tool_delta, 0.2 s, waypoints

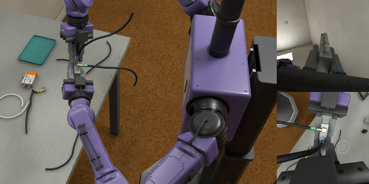R -173 896 861, -9 94 -31, -82 -25 -52, 16. L -179 940 855, -20 0 98, -95 -26 -20, 24. Camera 2049, 3 78 63, 100 -4 0

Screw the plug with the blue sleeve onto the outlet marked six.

R503507501522500427500 L500500500500500500476
